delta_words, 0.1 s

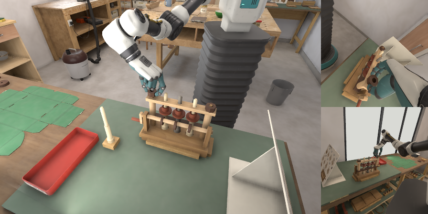R -30 367 530, 0 100 -1, 94 0 -33, 27, tips 18 26 124, 25 67 126, 7 69 125, -10 42 56, -22 42 51. Base. Camera 607, 0 65 76, 100 -1 0

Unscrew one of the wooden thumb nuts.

R near 1 tipaway 1 open 6t499496500i500504500m500504500r500499500l501499500 B500500500
